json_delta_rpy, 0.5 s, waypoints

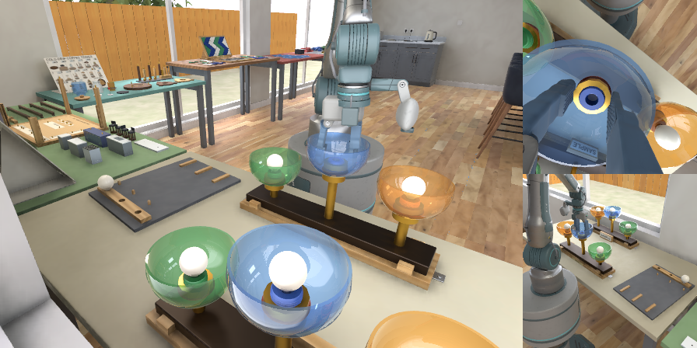R 258 332 198, -4 5 -100, -66 75 7, 54. Base. Camera 737 805 484, -43 -79 -44, -88 47 1

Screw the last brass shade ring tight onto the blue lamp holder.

{"arm": {"position": {"x": 27.3, "y": 5.1, "z": -0.6}, "rotation": {"roll": 0.3, "pitch": 0.2, "yaw": -62.3}, "grip": 0.50}}
